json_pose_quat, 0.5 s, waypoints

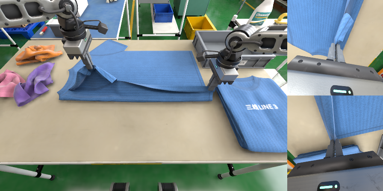R 470 -276 76, 0 0 -100, 100 0 0, 4. L 512 207 154, 6 0 -100, -100 0 -6, 4. Base. Head 0 53. Camera 114 0 484, 60 0 -80, 0 -100 0
{"right": {"position": [0.470, -0.276, 0.076], "rotation": [0.000, 0.707, 0.707, -0.002], "gripper": 0.004}, "left": {"position": [0.512, 0.207, 0.154], "rotation": [0.020, -0.705, 0.708, -0.021], "gripper": 0.004}, "base": [0.000, 0.000, 0.000], "head": [0.001, 0.922]}

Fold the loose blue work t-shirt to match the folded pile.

{"right": {"position": [0.491, -0.276, 0.063], "rotation": [0.000, 0.707, 0.707, -0.001], "gripper": 0.000}, "left": {"position": [0.568, 0.207, 0.122], "rotation": [0.043, -0.704, 0.707, -0.043], "gripper": 0.006}}
